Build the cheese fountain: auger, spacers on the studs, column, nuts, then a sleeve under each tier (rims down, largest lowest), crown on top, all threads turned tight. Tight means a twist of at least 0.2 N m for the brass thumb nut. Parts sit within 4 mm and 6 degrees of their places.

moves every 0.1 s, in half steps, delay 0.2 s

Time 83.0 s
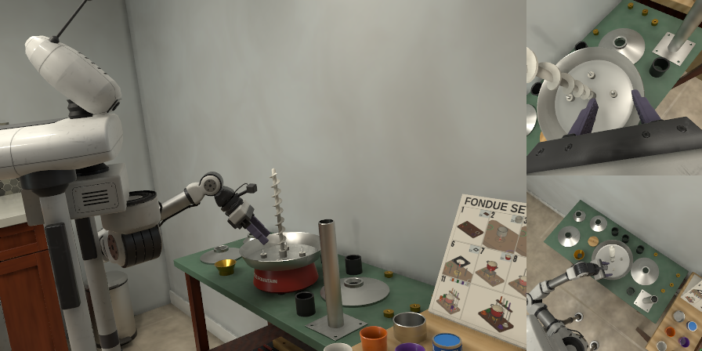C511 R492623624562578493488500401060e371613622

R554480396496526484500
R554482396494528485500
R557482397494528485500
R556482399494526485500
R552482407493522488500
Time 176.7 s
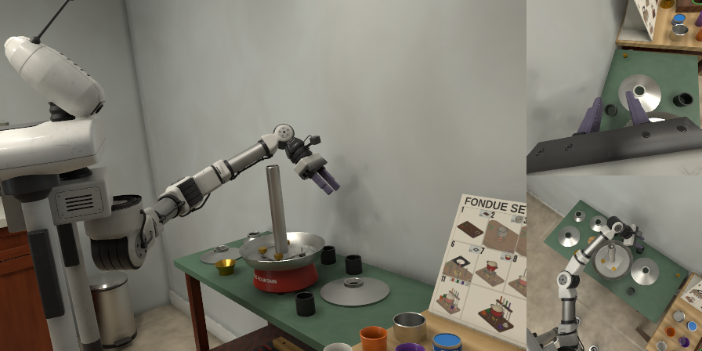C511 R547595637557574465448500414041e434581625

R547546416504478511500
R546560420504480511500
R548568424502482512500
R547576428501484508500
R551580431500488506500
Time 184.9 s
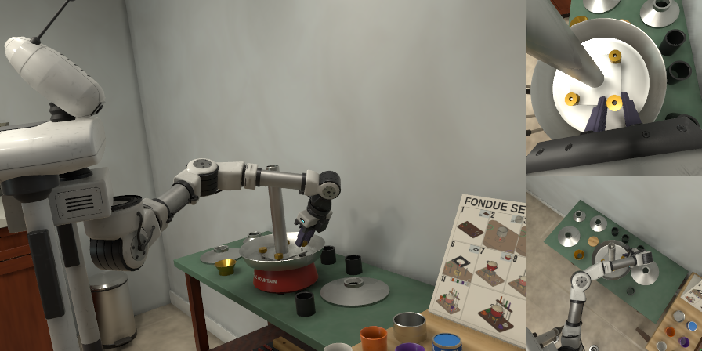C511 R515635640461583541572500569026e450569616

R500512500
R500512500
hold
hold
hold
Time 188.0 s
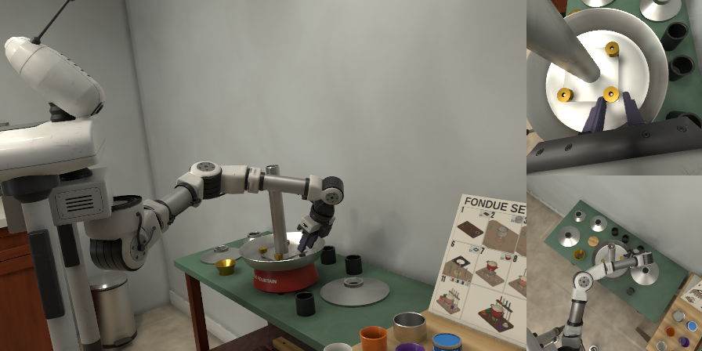C511 R517639640461583540572501569031e452571615

R495500487
R525500460
R540500459
R533500479
R506500515
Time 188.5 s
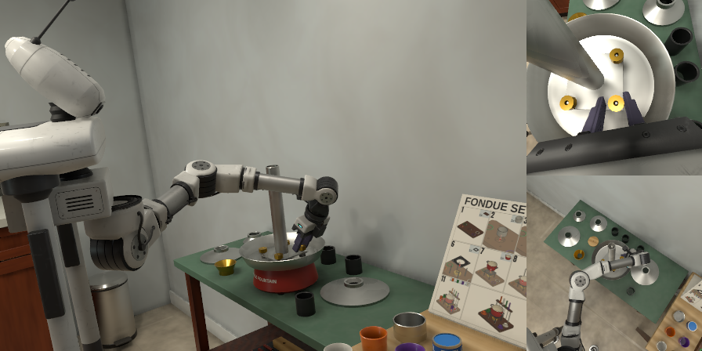C511 R515639640461583541572500569030e448570617

R475502540
R462502540
R469500519
R494500485
R525500460
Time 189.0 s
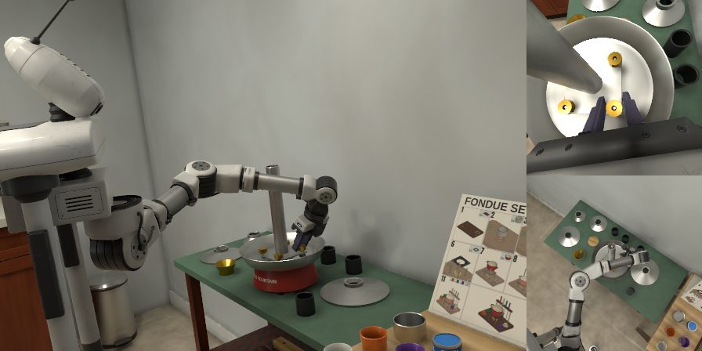C511 R513639644461583540572500569030e448571617

R539500462
R531500481
R505500513
R475500540
R461500538
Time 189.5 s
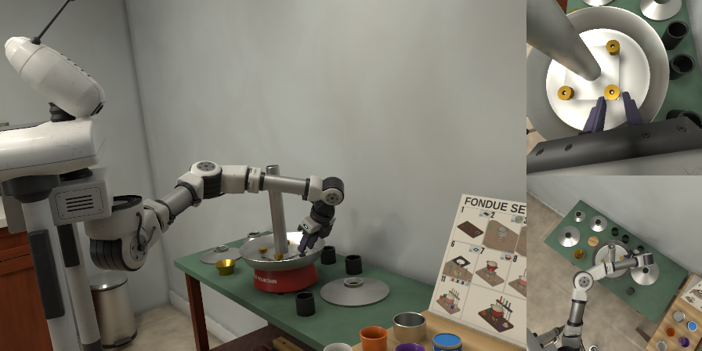C511 R518639638461583541572500569030e452571615

R469500519
R495500487
R525500460
R539500462
R531500481
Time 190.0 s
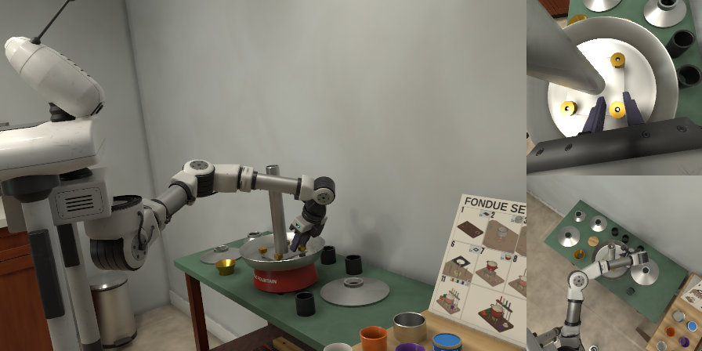C511 R513639642461583541572500569031e446570618

R505500513
R474502538
R461502538
R469500519
R496500484
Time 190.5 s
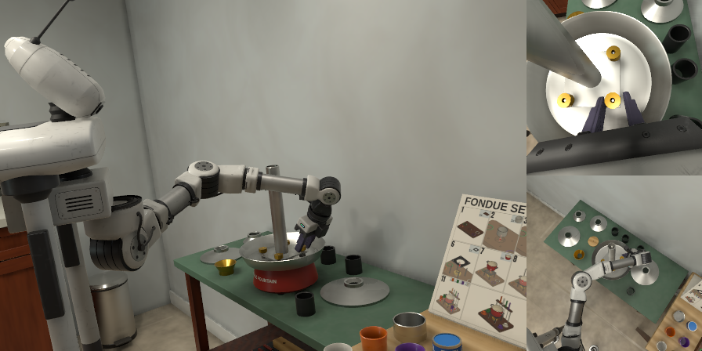C511 R514639642461583540572500569030e450571616

R525500460
R539500462
R531500481
R510500505
R487500516
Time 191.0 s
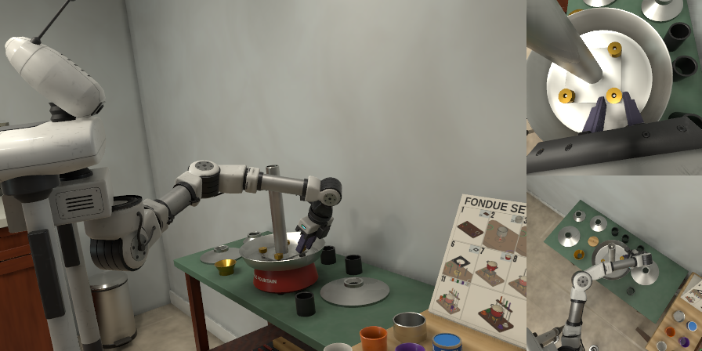C511 R517639638461583541572500569030e450571616

R479500517
R485500510
hold
hold
hold
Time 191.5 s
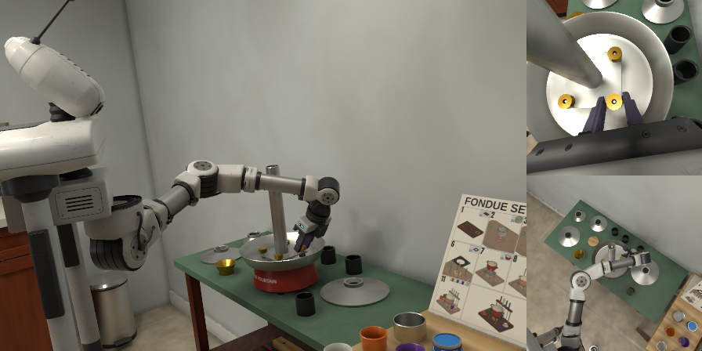C511 R515639641461583541572500569030e449571616

hold
R493502516
R486502525
R482500515
R487500494
R512500470
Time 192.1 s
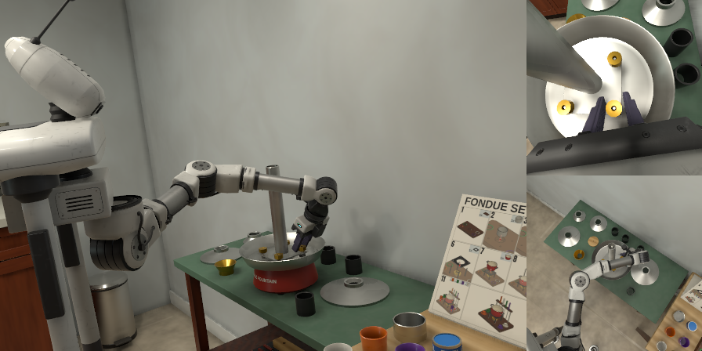C511 R513639643461583540572500569030e448571617

R535500457e531510486
R537500469e533514485
R520500497
R490498530
R466500541
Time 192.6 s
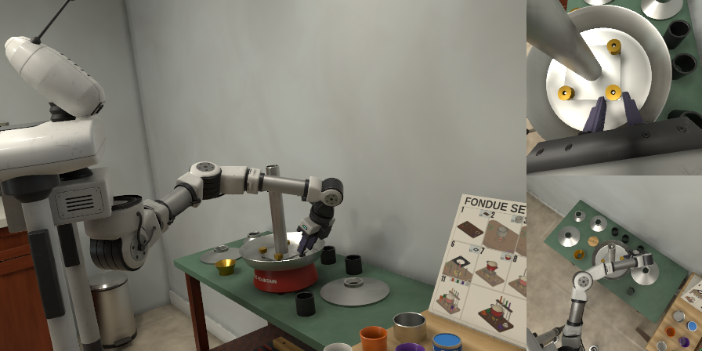C511 R518639638461583541572500569030e451572616

R463500531
R478500504
R511500472
R535500458
R537500469
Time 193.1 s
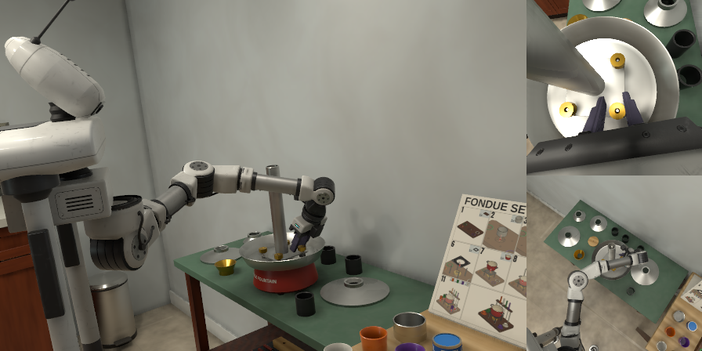C511 R512639643461583541572500569031e446571618

R523500498
R489498528
R465500542
R463500531
R480500503
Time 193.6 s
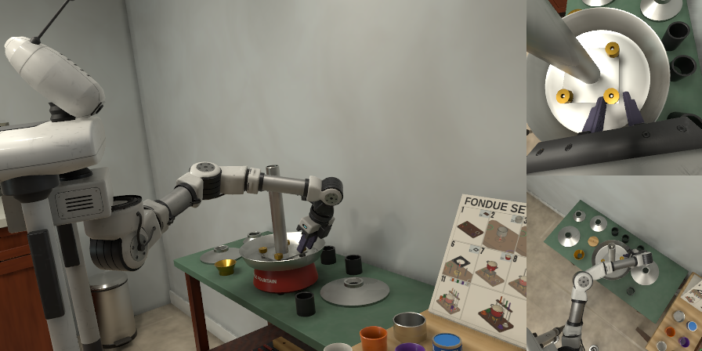C511 R516639640461583540572501569031e451572615

R511500472
R534500459
R536500471
R520500497
R490500530
